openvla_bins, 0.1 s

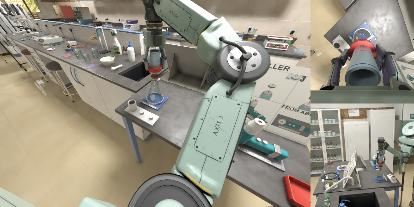R -3 -190 519, 0 73 68, 94 -23 25, 69. Base. Camera 447, 0 -73 -68

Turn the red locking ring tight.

128 128 128 128 159 157 138 128 128 128
